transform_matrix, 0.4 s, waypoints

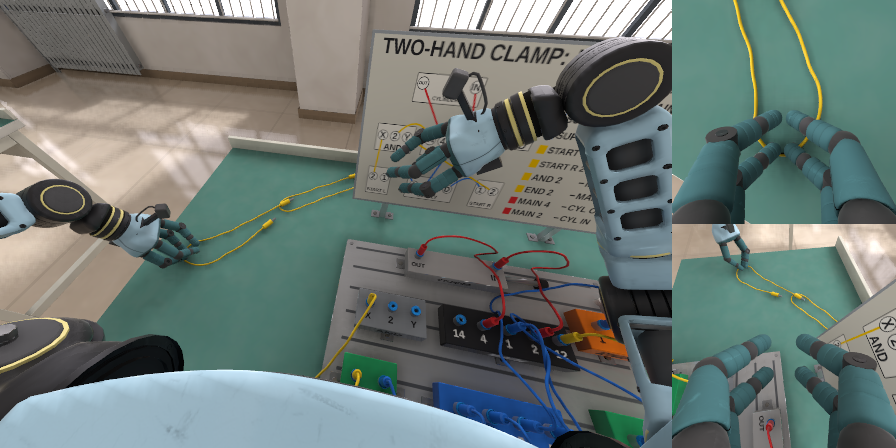R 427 -41 226, 9 72 -69, 99 -13 0, 22, tips 19 -19 131, 19 19 131, -19 19 131, -19 -19 131. L 318 405 11, 22 -36 -91, -87 -50 -2, 3, tips 18 9 131, 19 -10 131, -19 -11 131, -19 8 130. Base. Camera 124 14 471, 58 11 -81, 18 -98 0
right matrix: 0.089 0.992 0.095 0.427 0.683 -0.130 0.719 -0.041 0.725 0.001 -0.689 0.226; gripper: 0.022; thumb: 0.019 -0.019 0.131; index: 0.019 0.019 0.131; middle: -0.019 0.019 0.131; ring: -0.019 -0.019 0.131
left matrix: 0.445 -0.867 0.224 0.318 -0.791 -0.497 -0.357 0.405 0.421 -0.018 -0.907 0.011; gripper: 0.003; thumb: 0.018 0.009 0.131; index: 0.019 -0.010 0.131; middle: -0.019 -0.011 0.131; ring: -0.019 0.008 0.130
base: 0.000 0.000 0.000

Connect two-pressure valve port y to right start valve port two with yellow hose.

right matrix: 0.089 0.991 0.096 0.427 0.683 -0.131 0.719 -0.041 0.725 0.001 -0.689 0.226
left matrix: 0.447 -0.870 0.211 0.248 -0.789 -0.494 -0.365 0.413 0.422 -0.003 -0.907 0.008; gripper: 0.002; thumb: 0.018 0.010 0.131; index: 0.019 -0.009 0.131; middle: -0.019 -0.011 0.132; ring: -0.019 0.014 0.132
